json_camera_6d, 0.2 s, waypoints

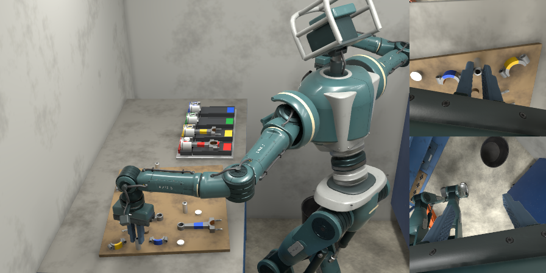R 509 -232 2126, 4 87 49, 71 -37 60, 80. L -199 300 1488, 4 87 48, -94 -13 31, 15. Base. Camera 1025, -4 -88 -48
{"right": {"position": [0.509, -0.232, 2.126], "rotation": [-0.703, -0.319, 0.635, 0.710, -0.370, 0.600], "gripper": 0.080}, "left": {"position": [-0.199, 0.300, 1.488], "rotation": [-0.340, 0.466, -0.817, -0.940, -0.133, 0.315], "gripper": 0.015}, "base": [0.000, 0.000, 0.000]}

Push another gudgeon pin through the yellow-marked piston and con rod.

{"right": {"position": [0.509, -0.232, 2.126], "rotation": [-0.703, -0.319, 0.635, 0.710, -0.370, 0.600], "gripper": 0.080}, "left": {"position": [-0.199, 0.279, 1.478], "rotation": [-0.340, 0.466, -0.817, -0.940, -0.133, 0.315], "gripper": 0.000}, "base": [0.000, 0.000, 0.000]}
